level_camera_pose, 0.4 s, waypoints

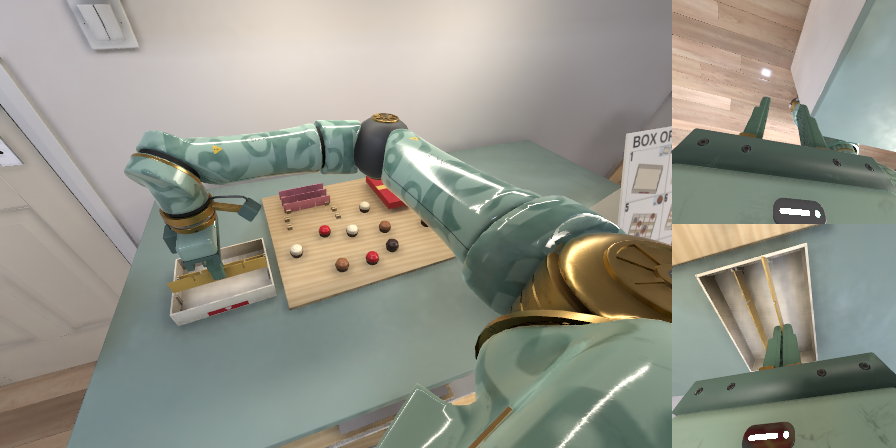R -212 375 294, -1 100 0, 36 0 -93, 1. L -443 340 60, 0 100 0, 94 -1 34, 38. Base. Head -46 42. Camera 1239, 0 67 75, 100 0 0
R447594324499600500536500407001 L389585265500600500594499534038 B500500500 E500500

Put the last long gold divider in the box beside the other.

R447595324499600500536500407000 E501500
